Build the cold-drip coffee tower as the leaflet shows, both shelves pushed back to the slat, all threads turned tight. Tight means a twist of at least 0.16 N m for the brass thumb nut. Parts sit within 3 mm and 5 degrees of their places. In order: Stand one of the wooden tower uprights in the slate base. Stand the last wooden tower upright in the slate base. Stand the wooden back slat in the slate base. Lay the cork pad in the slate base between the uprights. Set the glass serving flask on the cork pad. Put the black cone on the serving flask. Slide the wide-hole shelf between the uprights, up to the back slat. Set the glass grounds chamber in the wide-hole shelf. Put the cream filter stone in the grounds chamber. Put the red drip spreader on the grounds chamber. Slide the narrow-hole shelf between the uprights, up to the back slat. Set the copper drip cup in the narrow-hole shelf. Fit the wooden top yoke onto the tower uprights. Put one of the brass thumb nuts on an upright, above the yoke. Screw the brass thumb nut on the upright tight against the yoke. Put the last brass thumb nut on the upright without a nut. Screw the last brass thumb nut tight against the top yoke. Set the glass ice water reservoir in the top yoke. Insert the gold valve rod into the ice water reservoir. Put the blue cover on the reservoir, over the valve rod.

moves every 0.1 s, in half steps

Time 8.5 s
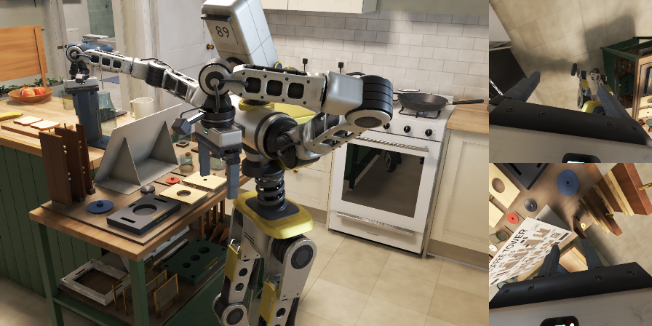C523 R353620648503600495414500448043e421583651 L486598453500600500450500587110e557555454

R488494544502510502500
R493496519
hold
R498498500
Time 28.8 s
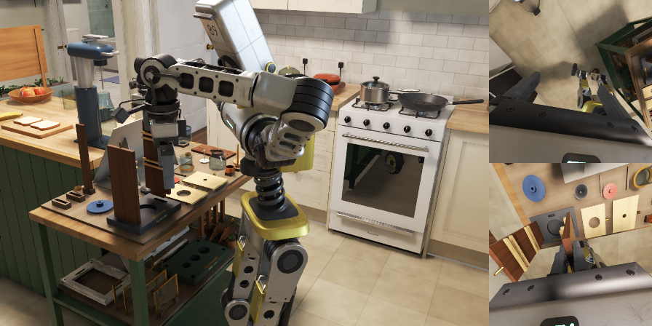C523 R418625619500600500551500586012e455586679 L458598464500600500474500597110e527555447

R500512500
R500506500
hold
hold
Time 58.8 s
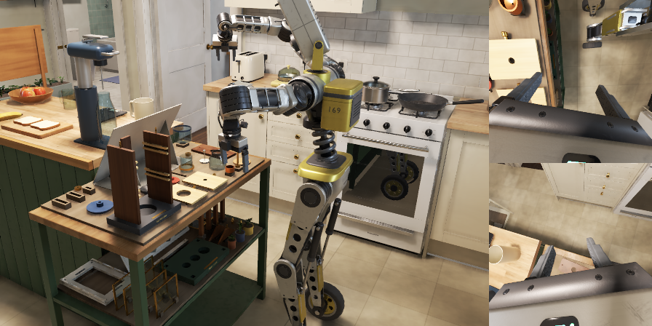C523 R479591782502582557600500496061e548555765 L492669640508599508570500429104e491583572

L502504538
L502504538
L501506559
L504510596
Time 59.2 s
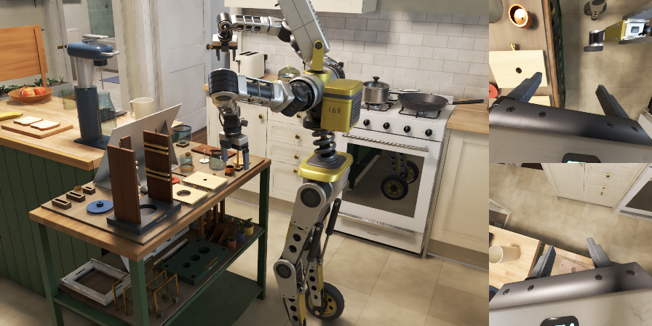C523 R479591782502582557600500496061e548555765 L492670651508599508571500430104e481575587

L509514628
L513516640
L513512625502500500497e467522628
L507504574e483528561
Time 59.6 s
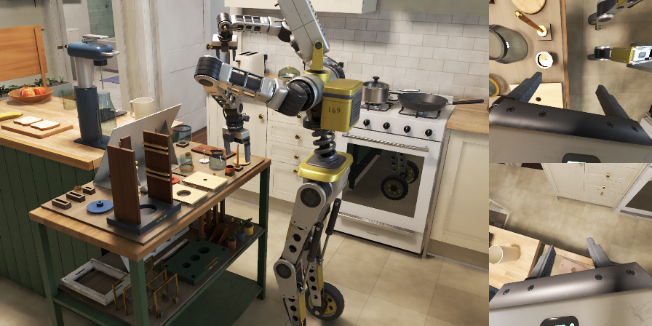C523 R479592783502582557600500496061e548555765 L495673678508599508571499429102e470574620

L500500524502500500500
hold
hold
L500500500
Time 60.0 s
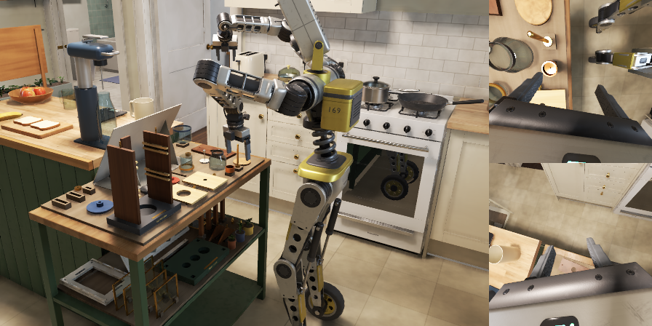C523 R479591782502582557600500496061e548555765 L495673681509599508571500429101e469576621

hold
hold
hold
L498500500
L491498495500498502500
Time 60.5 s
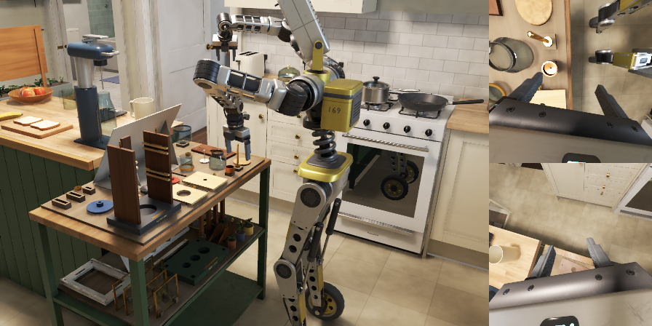C523 R479591782502582557600500496061e548555765 L495673681509599509571500429101e469576621

L482496489499496504500
L470494478497494507500
L459490470495492509500
L450486461494490511500e513476464
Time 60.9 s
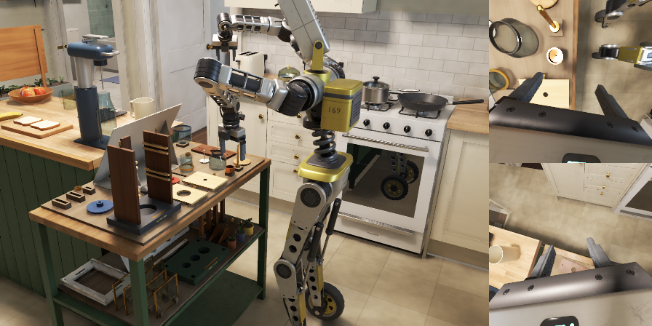C523 R479592782502582557600500496061e548555765 L487671676503600507574502433101e470574617

L444482452494486511500e518474457
L439478442494482513500e520476446
L438474435494480513500e525478440
L438472426492480513500e531480435
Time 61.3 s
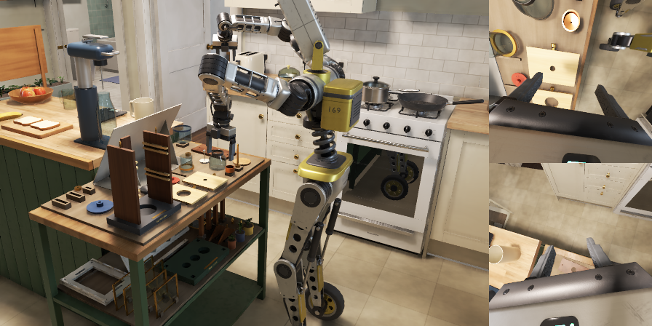C523 R479591782502582557600500496061e548555765 L474666663493600502582507443101e475569606

L444472422492478511500e534484432
L449472417493476509500e539490425
L459474415497474507500e545498420
L471478417499474504500e547510420
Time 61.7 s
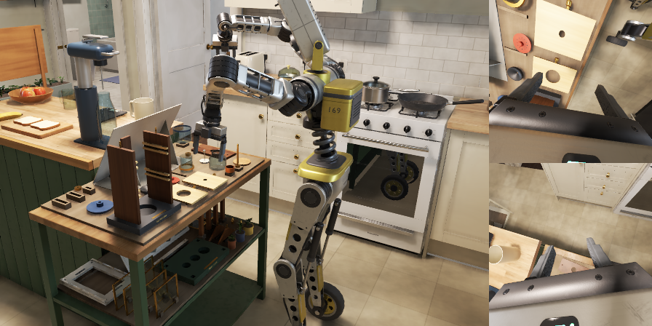C523 R479591782502582557600500496061e548555765 L465661645488599497590510458101e483568589

L482484424500476502500e547520424
L494492432502478500500
L506500443503480495500
L516508457507484491500
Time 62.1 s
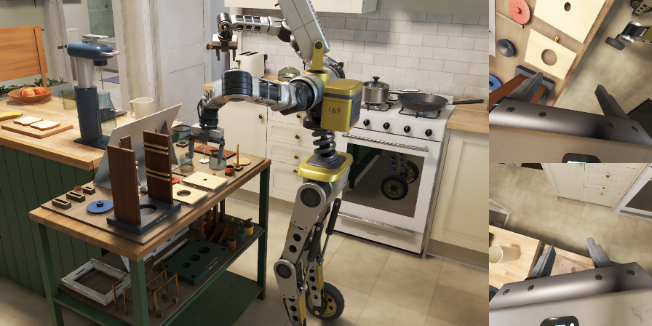C523 R479591782502582557600500496061e548555765 L464659632490600498596509473101e493575573

L524516474510488488500e537566448
L531520493512494488500e530576457
L536522511514500486500e520582471
L538522527514504484500e509586482
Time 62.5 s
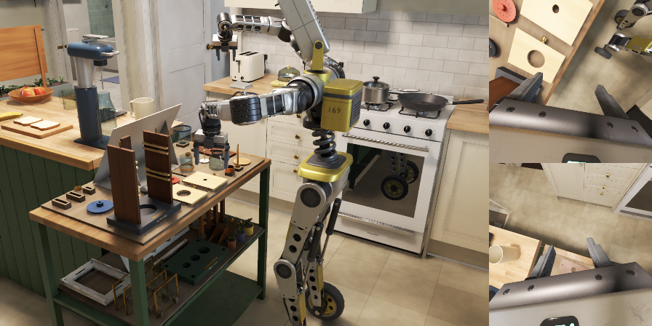C523 R479591782502582557600500496061e548555765 L471664632500600508597502476101e500590564

L540522540516510485500e503588495
L542518550516514485500e497588505
L539512559516520487500e487582518
L538508567515524490500e478572526
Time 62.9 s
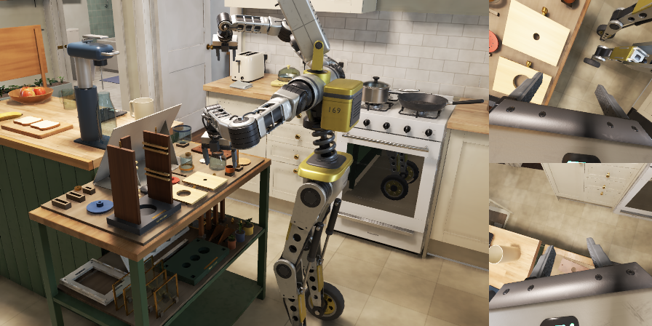C523 R479591782502582557600500496061e548555765 L480667643512597519593496465101e499608564

L540504567513526492500e473562534
L538498565511528494500e470558541
L538494561510530497500e468550545
L535492557508530497500e467540547
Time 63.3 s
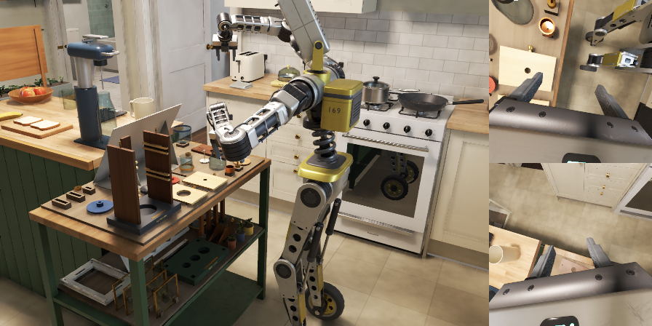C523 R479591782502582557600500496061e548555765 L487667655519595523585495448101e493621573

L530490552506528499500e466528546
L527490544506526501500e472522541
L526490537504524501500e474516540
L523490531502522502500e475512538
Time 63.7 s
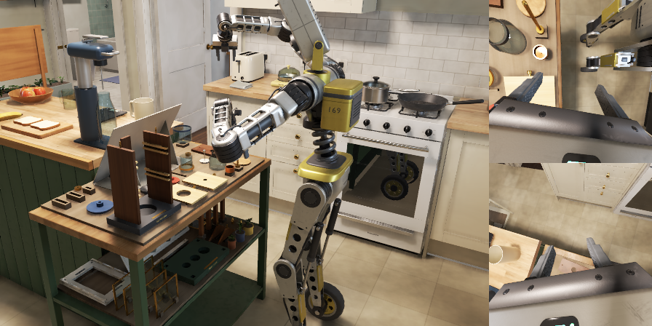C523 R479591782502582557600500496061e548555765 L493665665523595522573498432101e486626582

L518490526501520504500e477506534
L513494518501516504500
L510496513500510502500
L505498507500506500500
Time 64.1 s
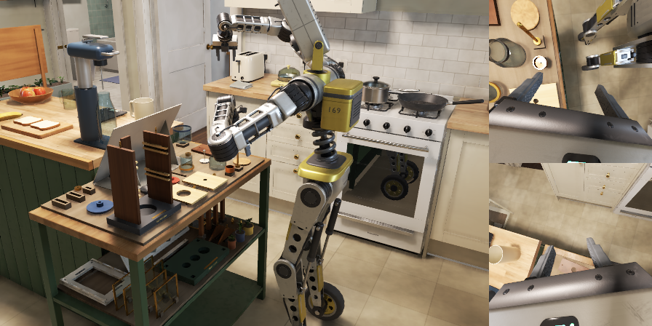C523 R479591782502582557600500496061e548555765 L496663669524595520564500423101e483627588

L503498504
hold
hold
L502498514500496502500
L505494532498490502500
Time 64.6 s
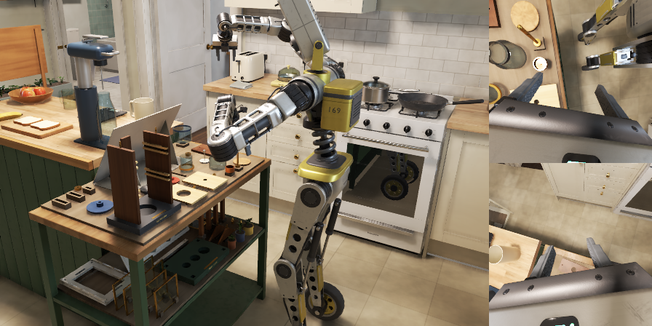C523 R479591782502582557600500496061e548555765 L496663670524595519564500423101e482628590

L509488559497480505500
L513484585495470507500
L516482607491462507500
L518480619489460508500e464490651
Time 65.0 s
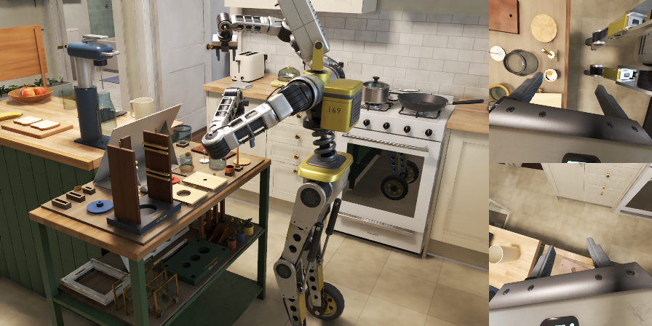C523 R479591782502582557600500496061e548555765 L499660687515597520579500438101e476633611

L518488617491466507500e475472643
L512504609491476507500e486464623
L502536597493498505500e500480597
L492562582495520505500
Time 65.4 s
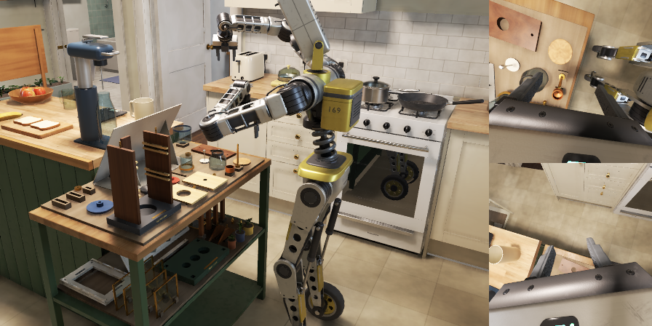C523 R479591782502582557600500496061e548555765 L501661711507599514587500451101e472627638

L487584565496534503500
L486592553498538502500
L487584534500530502500
L491568520500520502500
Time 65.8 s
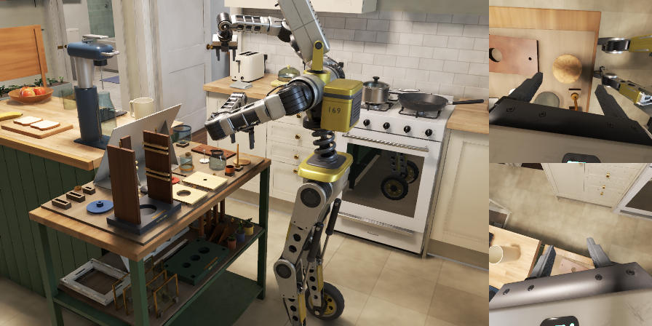C523 R479591782502582557600500496061e548555765 L499677722508599509575500434101e476631648

L495548507500510500500
L498528502
hold
L500504500
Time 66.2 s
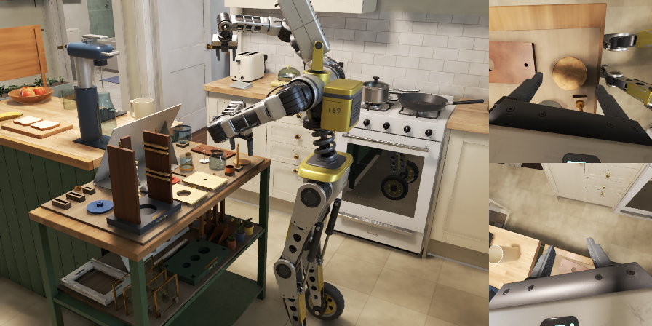C523 R479591782502582557600500496061e548555765 L498685723509599509570500429101e478634648

hold
hold
hold
L500506500
L500514500
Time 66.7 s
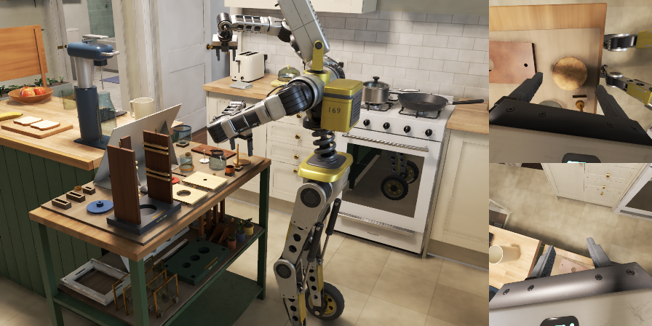C523 R479591782502582557600500496061e548555765 L498686723509599509571500429101e478634648

L500530502
L503540504
L503544504
L503540504
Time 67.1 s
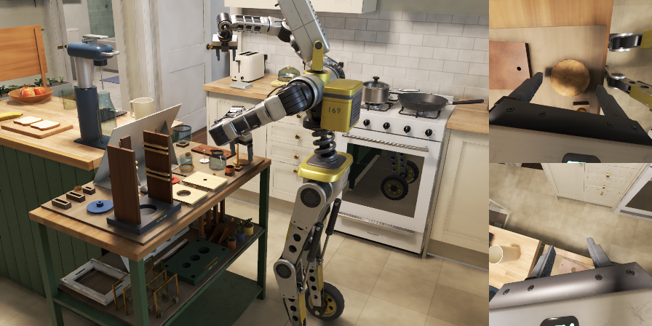C523 R479591782502582557600500496061e548555765 L498694724509599509570500429101e480637648

L502528502
L502514500
L500504500
hold
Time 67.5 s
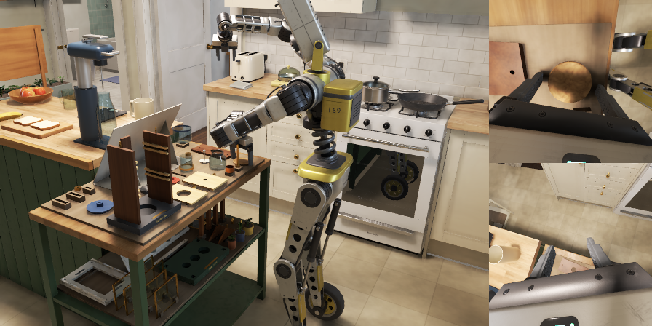C523 R479591782502582557600500496061e548555765 L499697724509599509571500429101e481639648

hold
L500500500500500500460
L500500500500500500460
L500500500500500500460
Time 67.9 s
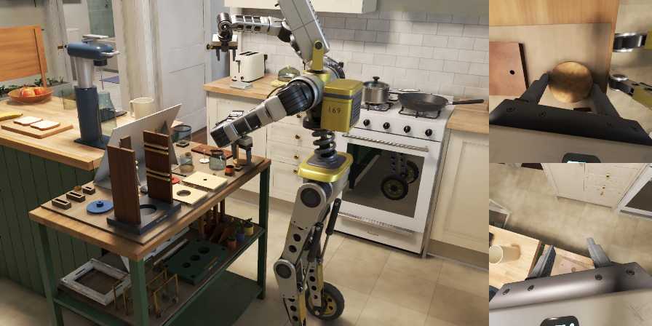C523 R479591782502582557600500496061e548555765 L499698724509599509571500429080e481639648

L500500500500500500490
L500500500500500500490
L500500500500500500490
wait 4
L500492500
L502482500
L509462495500498500500
L520442487500496500500
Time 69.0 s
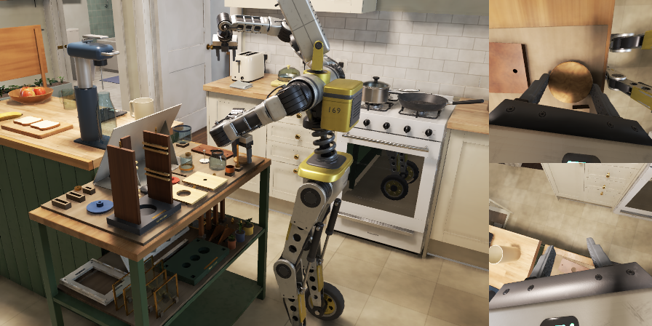C523 R479592782502582557600500496061e548555765 L500693724509599509571500429080e480637648

L535420479500492500500
L548406470500490500500e483472496
L555400463498488500500
L554402457498486500500
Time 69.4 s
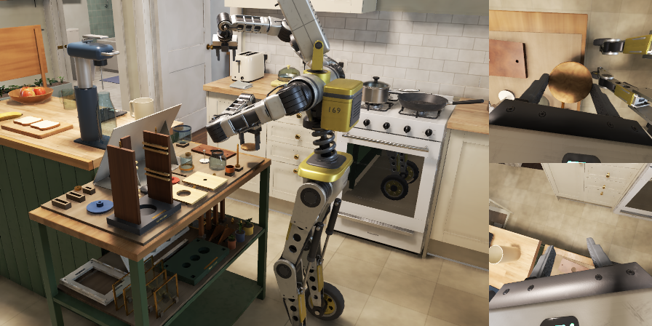C523 R479591782502582557600500496061e548555765 L509675718507599510576501435080e477632647

L534422444498482500500e480468485
L508446430498476498500e469462456
L475476413500468498500e471476415
L451498400500462498500
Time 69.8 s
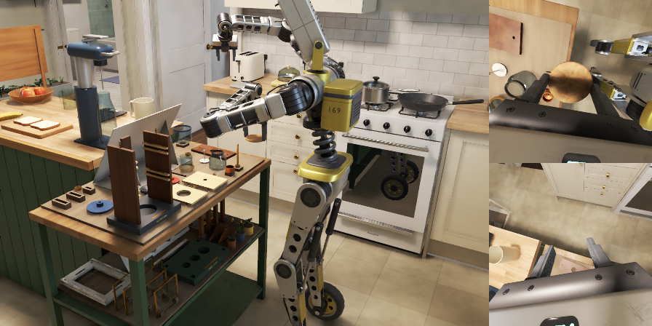C523 R479592783502582557600500496061e548555765 L511662704505599511586501449080e472626638

L437510390498458498500
L431514389498458498500
L431516389498458500500
L431516389498458500500
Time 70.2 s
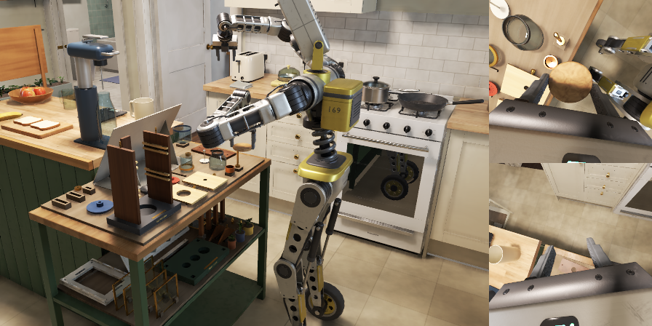C523 R479592782502582557600500496061e548555765 L497665680503599512597500477080e473624607

L431516389500458500500
L431516389500458500500
L431514389498456500500
L431514389498458500500
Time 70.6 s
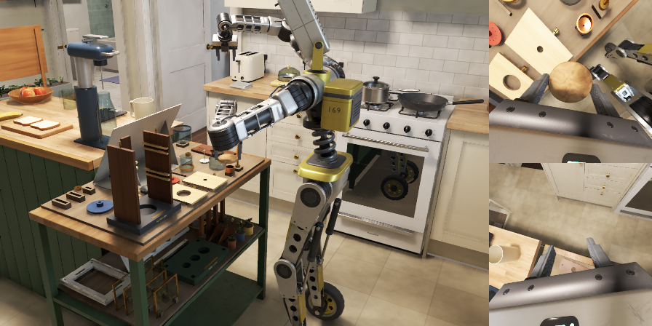C523 R479591782502582557600500496061e548555765 L482668657499599512600500509080e485614578

L430514387500458500500
L430514387500458502500
L431514389498458502500
L431514389498458500500
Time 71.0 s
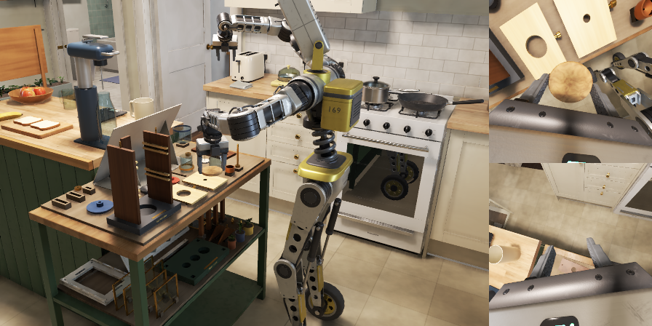C523 R479591782502582557600500496061e548555765 L468671633495599511592501539080e500600563

L431514389500458500500
L430516387500458500500
L430516387500458500500
L431514389500458500500
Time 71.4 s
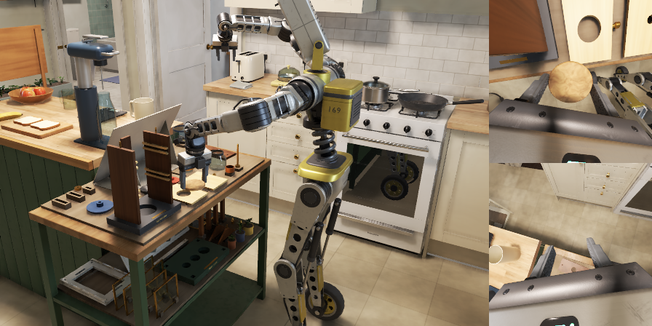C523 R479591782502582557600500496061e548555765 L455674612493599509578500562080e507593559

L431514393498458502500
L431514401498462502500
L429514430498468500500
L428514462498478500500
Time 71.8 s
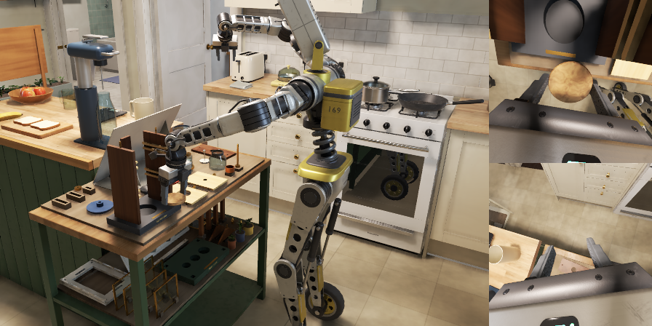C523 R479591782502582557600500496061e548555765 L438677589490599506555500583080e505595560

L425516501500488500500
L423514528
L425514542
L430516545
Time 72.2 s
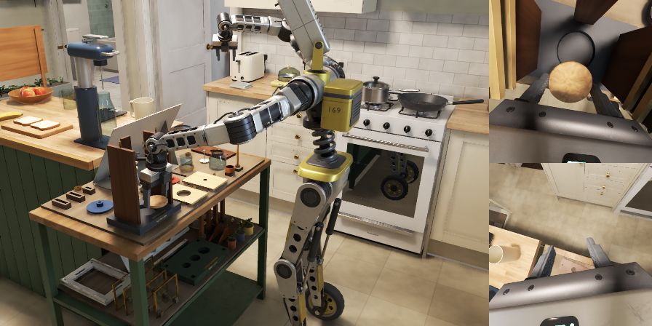C523 R479591782502582557600500496061e548555765 L424680591490599506550500586080e494607568

L443522537
L457526527
L476524514e478514526
L489520506
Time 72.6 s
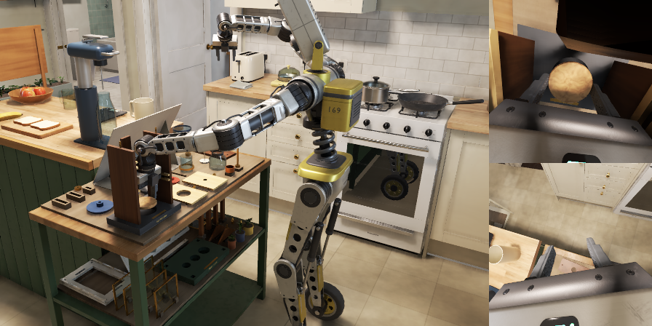C523 R479592782502582557600500496061e548555765 L413685598490599506551500586080e487614576

L496514501
L500508502
L502504500
hold
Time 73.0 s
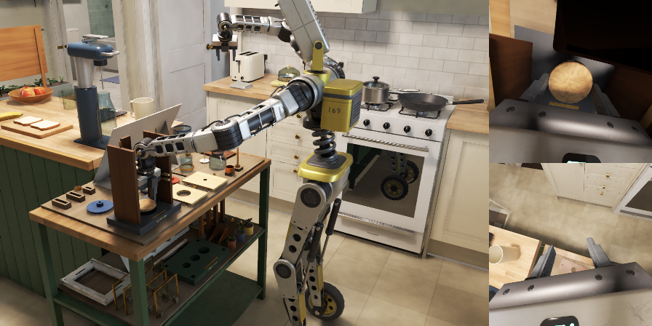C523 R479591782502582557600500496061e548555765 L413687598489599506551500586080e486614577

L500500500500498500500
hold
hold
hold
L500502500
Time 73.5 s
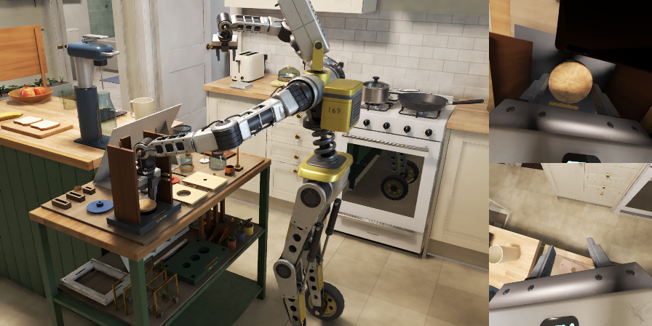C523 R479591782502582557600500496061e548555765 L413687598489599506550500587080e486614577

L500508500
L500510500
L500510500
L500510500
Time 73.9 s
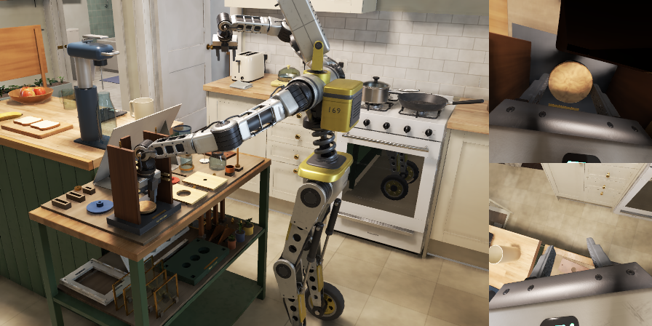C523 R479591782502582557600500496061e548555765 L413689598489599506550500587080e486615577

L500512500
L500510500
hold
L500502500
hold
L500500500
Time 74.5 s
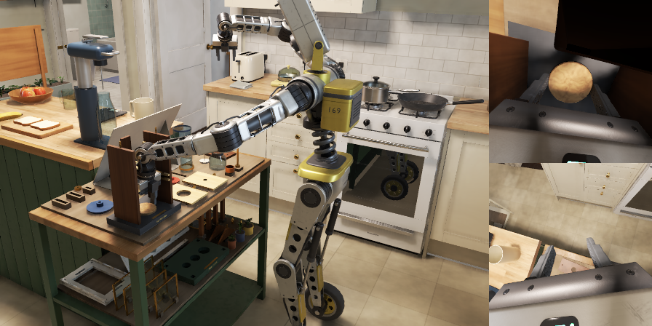C523 R479591782502582557600500496061e548555765 L413691598489599506550500587080e486616578

L500500500500500500512
hold
hold
hold
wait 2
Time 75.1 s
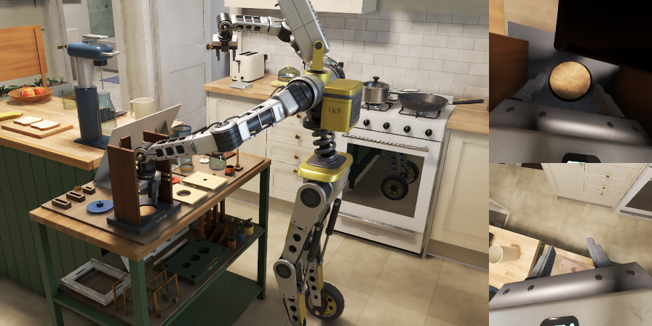C523 R479591782502582557600500496061e548555765 L413691598489599506550500587092e486616578

L500492500
L502482500
L511468492
L526462484
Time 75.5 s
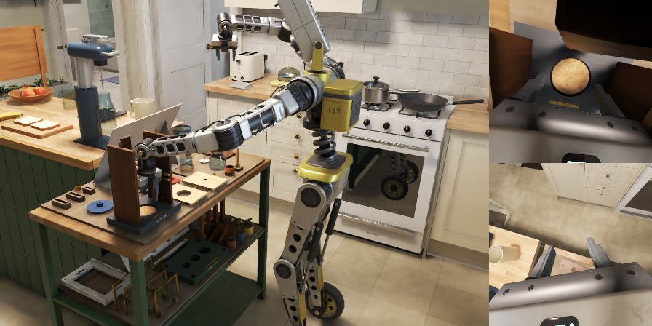C523 R479592782502582557600500496061e548555765 L414687597489599506550500587092e487614576

L552462470
L577468458
L596474463500502500500
L603480483
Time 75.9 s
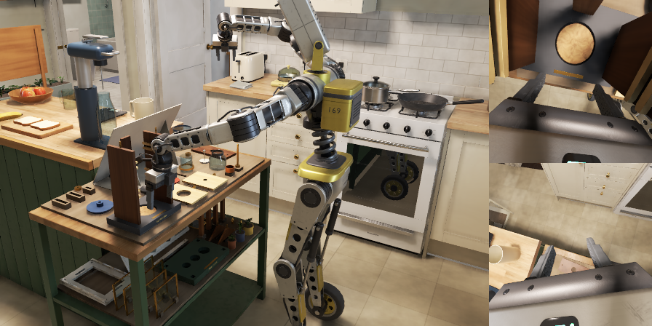C523 R479591782502582557600500496061e548555765 L431680590489599505551501586092e499603564

L600482521502504498500
L594482559502506498500
L588482586500510498500
L584482599500512498500
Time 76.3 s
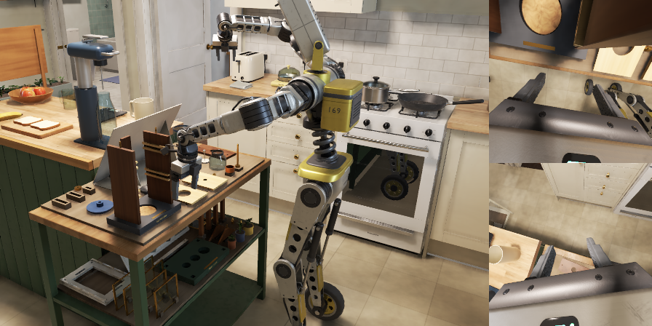C523 R479591782502582557600500496061e548555765 L450676603489599506555501583092e508592559

L571482609502518500500
L558482615502526502496
L539482624504536501500
L526484630504544501500
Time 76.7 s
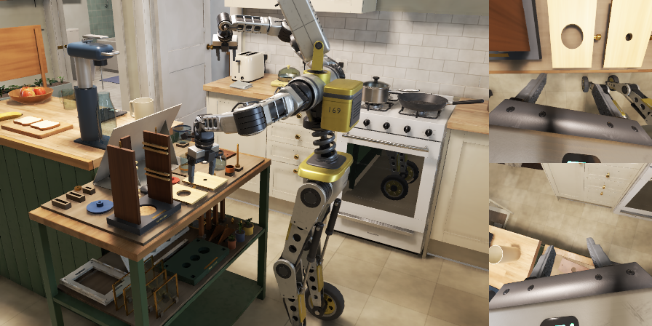C523 R479591782502582557600500496061e548555765 L461673624490599509569501573088e503597561

L518484633505550503500
L516484633507550503495e427572566
L516484633507550503500
L514484635507552503500
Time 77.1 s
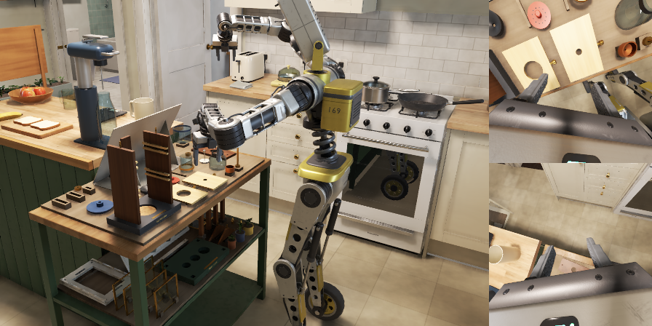C523 R479591782502582557600500496061e548555765 L465669656492598517592501539083e488612574

L516484635506552501500
L516484633506550501496
L518484633506550501500
L518486631506550501500
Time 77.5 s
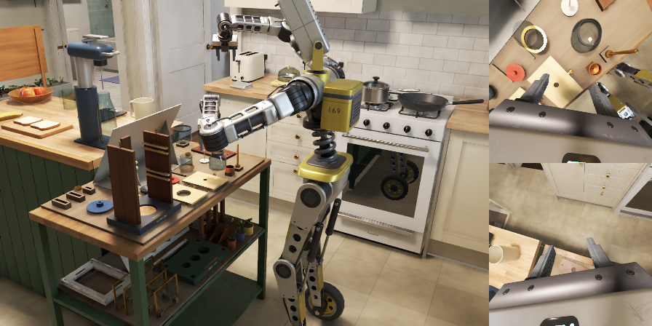C523 R479591782502582557600500496061e548555765 L468666681498598522600500507079e475623598

L516490621506546499500
L514498607506540499500
L512514577504530501500
L507526545504518501497
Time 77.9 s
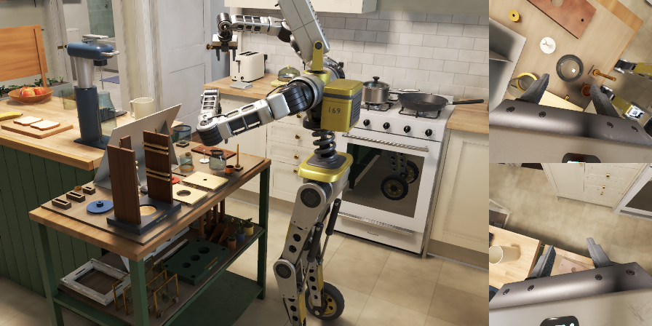C523 R479592783502582557600500496061e548555765 L471666704506597524597500477079e471626619

L503528520502508500500
L501522506e502504502
L500512500e499498496
hold
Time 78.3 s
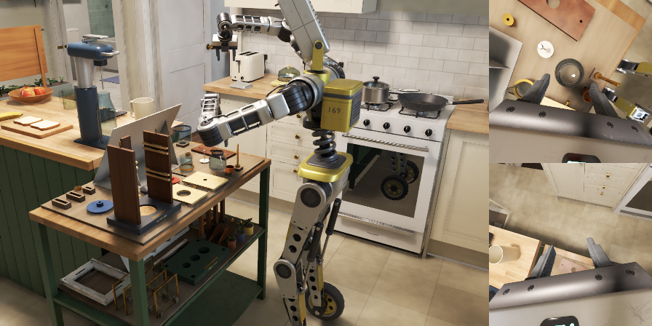C523 R479592782502582557600500496061e548555765 L471670706507597525596500473076e471627621

hold
hold
hold
L498506502
L499516504
